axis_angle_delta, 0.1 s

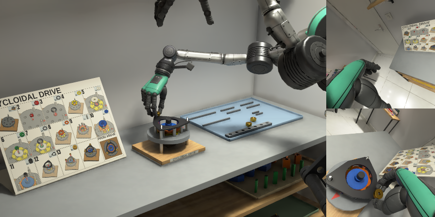R 601 -372 931, 1 0 -100, 59 81 0, 22, tips 15 28 125, 24 65 125, 7 65 125, -10 40 66, -21 39 60. L 540 188 1365, 0 1 -100, -100 0 0, 96, tips 15 12 123, 21 -106 124, 4 -106 125, -13 -107 122, -28 -104 102. Base. Camera 624 1385 1572, -2 -94 -34, -100 3 0

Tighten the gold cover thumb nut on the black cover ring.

right position: 0.0 0.0 0.0; rotation: -0.05 -0.39 -0.92 0.7; gripper: 1.4; thumb: 0.0 0.2 0.0; index: 0.0 -0.3 0.0; middle: 0.0 -0.5 0.0; ring: 0.0 0.0 -0.1; little: 0.0 0.0 0.0
left position: 0.0 0.0 0.0
base: 0.0 0.0 0.0
